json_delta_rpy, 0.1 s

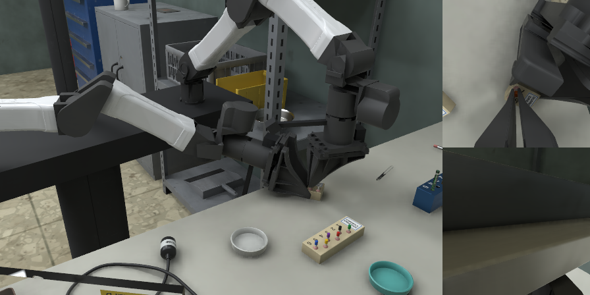R 489 301 9, 86 49 -15, -50 87 -1, 39. L 503 293 40, 0 0 -100, -90 44 0, 4. Camera 926 -258 461, -71 54 -46, 61 80 0

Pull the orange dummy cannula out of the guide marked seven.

{"right": {"grip": 0.45}, "left": {"position": {"x": 0.0, "y": 0.0, "z": 3.2}, "grip": 0.02}}
